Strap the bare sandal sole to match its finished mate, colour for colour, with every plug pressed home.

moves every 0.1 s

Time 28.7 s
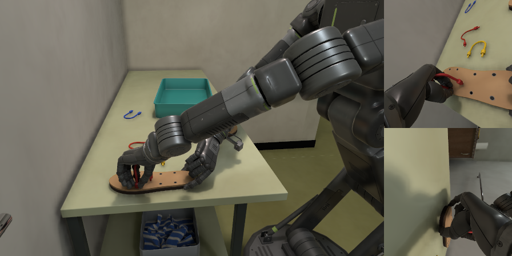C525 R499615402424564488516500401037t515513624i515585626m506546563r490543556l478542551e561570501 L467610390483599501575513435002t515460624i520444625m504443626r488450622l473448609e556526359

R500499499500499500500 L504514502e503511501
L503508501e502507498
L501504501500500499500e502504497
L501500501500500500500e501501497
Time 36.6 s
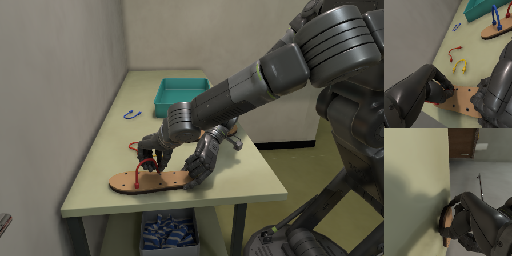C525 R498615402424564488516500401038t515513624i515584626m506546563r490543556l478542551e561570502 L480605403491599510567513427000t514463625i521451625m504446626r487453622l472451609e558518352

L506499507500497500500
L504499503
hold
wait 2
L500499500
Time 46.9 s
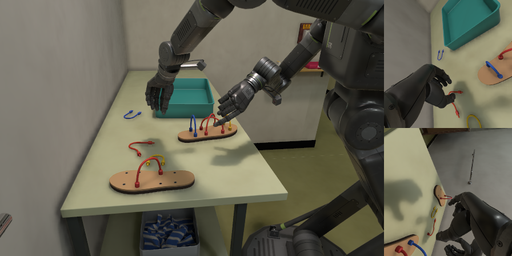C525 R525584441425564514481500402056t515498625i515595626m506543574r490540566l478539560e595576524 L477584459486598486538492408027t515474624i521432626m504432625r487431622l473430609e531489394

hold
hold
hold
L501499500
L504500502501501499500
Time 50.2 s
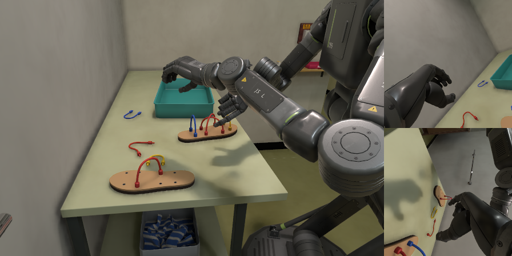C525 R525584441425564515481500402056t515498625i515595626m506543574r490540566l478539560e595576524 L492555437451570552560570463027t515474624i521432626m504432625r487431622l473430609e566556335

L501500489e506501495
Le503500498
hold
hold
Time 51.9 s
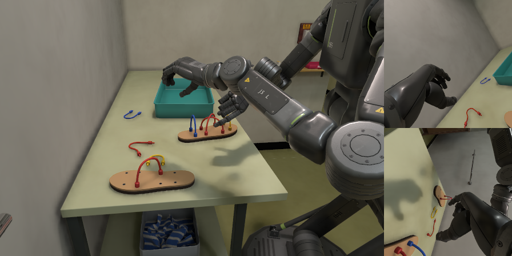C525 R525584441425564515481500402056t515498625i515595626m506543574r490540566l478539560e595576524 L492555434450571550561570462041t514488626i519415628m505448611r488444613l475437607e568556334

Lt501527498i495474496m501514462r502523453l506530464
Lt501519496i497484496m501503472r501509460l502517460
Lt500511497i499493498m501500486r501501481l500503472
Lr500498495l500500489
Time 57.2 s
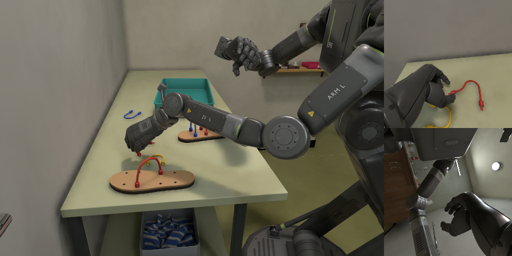C525 R540543438476543413559435452027t515526624i521568625m504568626r488569622l473571609e586559541 L459607435481587545592500539016t515475624i515432625m506456574r490460566l478461560e557570379

L499518504500501500500
L499516504
L500512503
L500507502
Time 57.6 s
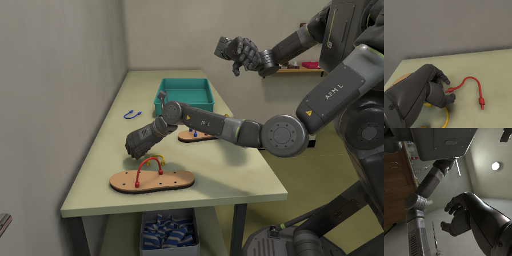C525 R539543438476543413559435452027t515526624i521568625m504568626r488569622l473571609e586559541 L458614437481587546592500538016t515475624i515432625m506456574r490460566l478461560e557570381

L501504501
hold
hold
Lt500495500i500505500
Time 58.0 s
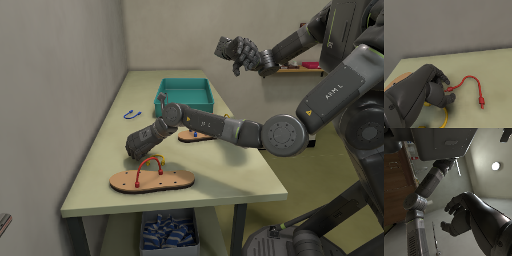C525 R540543438476543413559435452027t515526624i521568625m504568626r488569622l473571609e586559541 L458615437481587546592500538015t515474624i515432625m506456574r490460566l478461560e557571382

hold
Lt499495500i500505500
Lt499495500i500505500
Lt499495500i500505500
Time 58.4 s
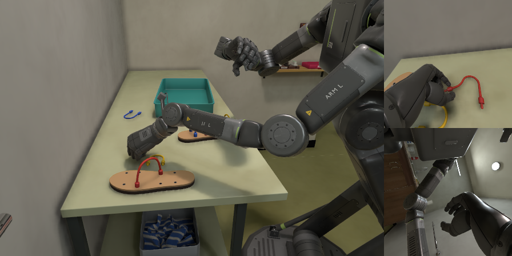C525 R540543438476543413559435452027t515526624i521568625m504568626r488569622l473571609e586559541 L458615437481587546592500538007t516470625i515439626m506456574r490460566l478461560e557571382

Lt499494500i501506500
L500500499t499494500i501506500
L500499499t499493499i501506500
L500496499t499495498i501504498
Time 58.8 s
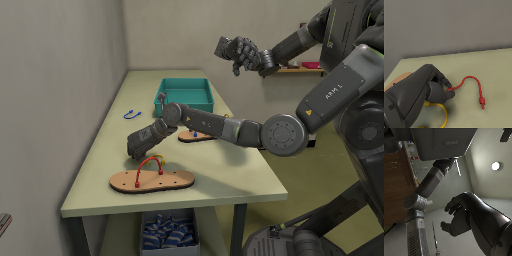C525 R540543438476543413559435452027t515526624i521568625m504568626r488569622l473571609e586559541 L458615437481587546592500538002t516466625i516443626m506456574r490460566l478461560e557570382

L501491499t500488496i502511496m500500498r500500498l501500498
L502484499500501501500t501482494i503517493m500500497r500500497
L504477499501503501500t501489496i501511496m500500497r500500497l501500497
L508474498502507502500t501491497i500508497m500500497r500500497e500499481
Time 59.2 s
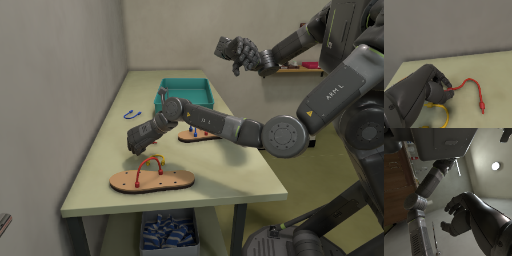C525 R539543438476543413559435452027t515526624i521568625m504568626r488569622l473571609e586559541 L458610437481587546593500537000t515465625i517444626m506456571r490460563l479461557e557570380

L512473497503511503500m500500497r500500497l501500497e502499473
L517474496504515505500m500500497r500500497e505499467
L519474496505518506500t502490497i502510497m500500497r500500497l500500498
L520473495506520506500m500500497r500499497l500500498
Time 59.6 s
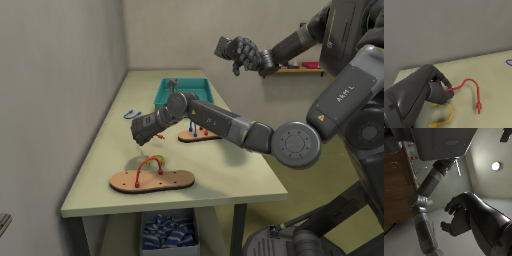C525 R540543438476543413559435452027t515526624i521568625m504568626r488569622l473571609e586559541 L465599436486583554598506517000t515465624i516444626m507456567r490460559l479461554e559570369

L521473496506521506500t502488496i502511496m500500497l500499498
L521473496505521506500t502486496i502513495m500500497r500499498
L521473496505520506500t502484495i502515494m500500497r500499499l500499499
L520473496505520506500t502482494i502516493m500499498r500499499l500499499
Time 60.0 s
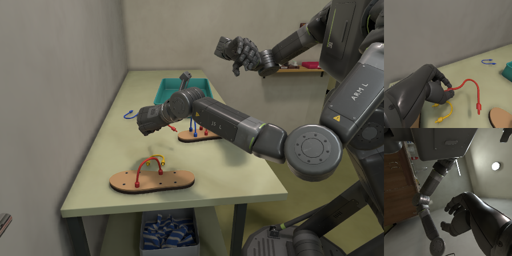C525 R540543438476543413559435452027t515526624i521568625m504568626r488569622l473571609e586559541 L473589435495579562599513492000t516465625i516445626m507456563r490459557l479460552e560566355

L520473496506520506500t503481493i503518492
L520473496506521506500r499499499l500499499
L520473496506520505500i503517493l500499499
L520473496505520505500r500499499
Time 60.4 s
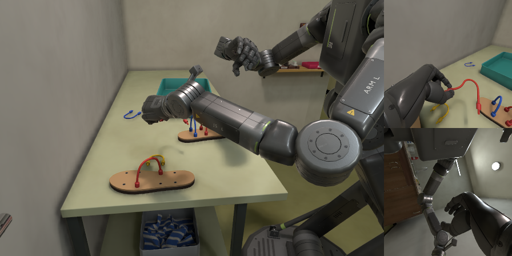C525 R540543438476543413559435452027t515526624i521568625m504568626r488569622l473571609e586559541 L480579433506574567592522468000t516465624i516445625m507455563r490458556l478458551e561560345

L521473497505520506500t503483494i503514494r500499499
R501500500 L521472498506521506500t503482493i503516493
R501500498 L521473498506521506500t503481493i503517493
R500501496 L521473498505521506500
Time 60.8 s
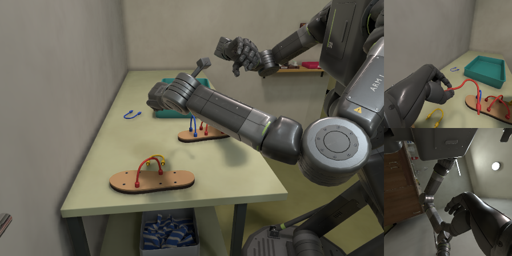C525 R539543437476543413559435452027t515526624i521568625m504568626r488569622l473571609e586559541 L488569432518570569578532446000t516464624i516444625m507455563r490457556l478458551e561558342

R499502495e496499498 L521473497505520506500
R499503493 L521473497505520506500
R499503492 L521473498505521506500t503487496i502513495
R499503491 L521473498505521506500t502492498i501508497
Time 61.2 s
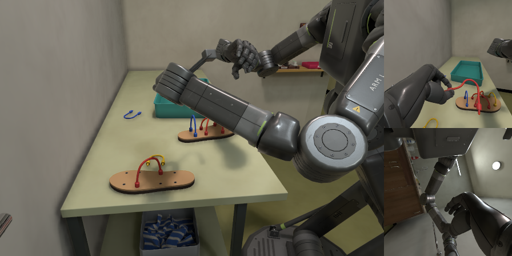C525 R539545434476543413558435452027t515526624i521568625m504568626r488569622l473571609e585559540 L496559431531568566558542430000t516465624i516444625m507455563r490457556l478458551e559557343

R499504491 L520473498505521506500t502491498i501509497
R499504491 L520474498505520505500t501491497i501508497
R499504492 L520473499505520505500
R499503493 L519475499505518505500
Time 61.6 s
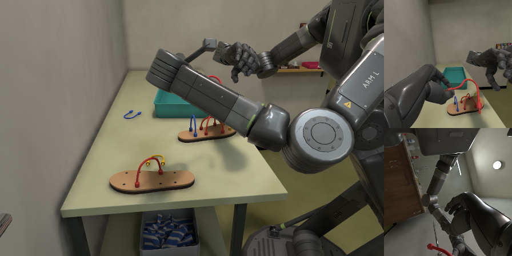C525 R538547431476543413559435452027t515526624i521568625m504568626r488569622l473571609e584560537 L504550430542567561535550421001t516465624i516444625m507455563r490457556l478458551e555555346

R499502494 L517477499504517505500
R500501496 L513483499503513504500
R500501497 L509488500502508502500
L506494500501504501500
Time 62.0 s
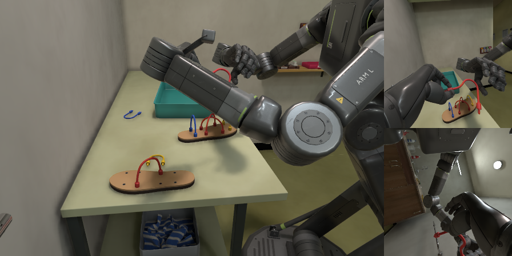C525 R537548429476543413559435452027t515526624i521568625m504568626r488569622l473571609e583561535 L509544430548566557521555419001t516465624i516444625m507455563r490457556l478458551e552553349

hold
hold
hold
hold
hold
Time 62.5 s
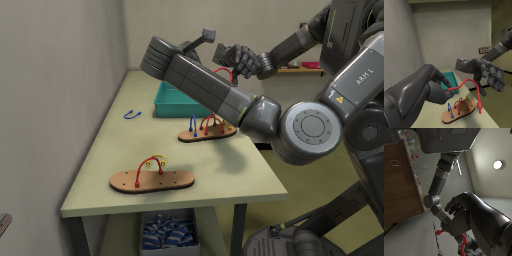C525 R537548429476543413559435451027t515526624i521568625m504568626r488569622l473571609e583561535 L509544429549567557520555419001t516465624i516444625m507455563r490457556l478458551e551553349

L501500501
R502498502 L501500502
hold
hold
hold
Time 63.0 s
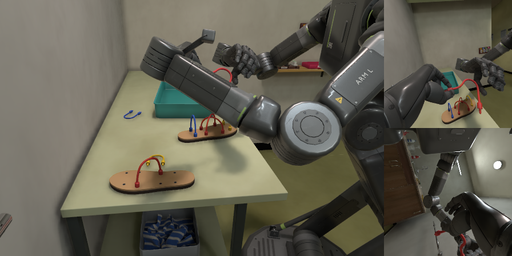C525 R537547429476543413559435451027t515526624i521568625m504568626r488569622l473571609e583561535 L509544430549567557520555419001t516465624i516444625m507455563r490457556l478458551e551553350

hold
B500500502
B500500511
B500500526
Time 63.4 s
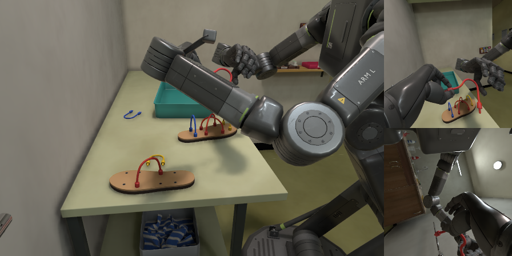C525 R537547428478543413559435453027t515526624i521568625m504568626r488569622l473571609e582561535 L509544428547567558522555419001t516465624i516444625m507455563r490457556l478458551e552553349

B500500542
B501500555
B501500565
B501499573
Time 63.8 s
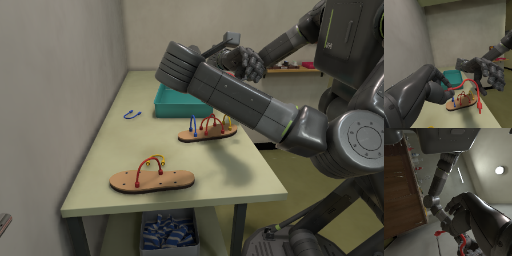C525 R540547416490543410565435461027t515526624i521568625m504568626r488569622l473571609e568561528 L511544412539567564532555423001t516465624i516444625m507455563r490457556l478458551e566553340

B500499576
B500500577
B500500572
B501500564
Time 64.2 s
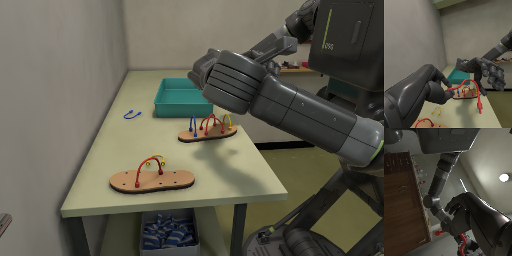C525 R547547397511543411573435478027t515526624i521568625m504568626r488569622l473571609e551561514 L521544387523567571550555433001t516465624i516444625m507455563r490457556l478458551e588553330

L501499501 B501500554
B500500541
B500500526
B500500511
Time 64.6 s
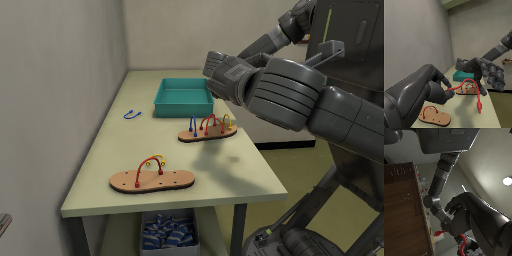C525 R552547389521543412575435485027t515526624i521568625m504568626r488569622l473571609e542561505 L527544376515566573557555438001t516465624i516444625m507455563r490457556l478458551e602553326

hold
hold
hold
hold
hold
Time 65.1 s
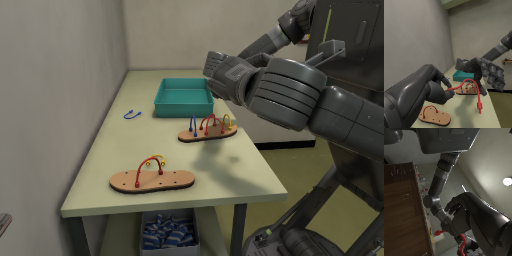C525 R552547389521543412575435485027t515526624i521568625m504568626r488569622l473571609e541561504 L527544376515567573557555438001t516465624i516444625m507455563r490457556l478458551e602553326

R500501500501499502500
R498503500502498504500
R495507499503496508500
R492511498504494511500
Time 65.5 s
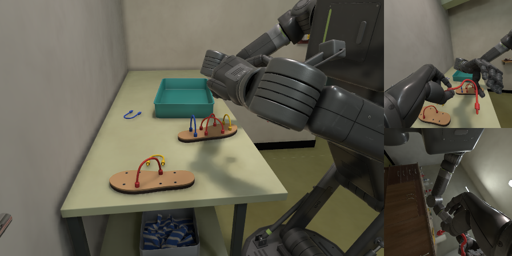C525 R551549389521546414578439486027t515526624i521568625m504568626r488569622l473571609e540559503 L527544377515567573556555438001t516465624i516444625m507455563r490457556l478458551e602553326

R490512495505493512500
R488512493505494511500
R490508491504496508500
R491505491502498505500t499500500
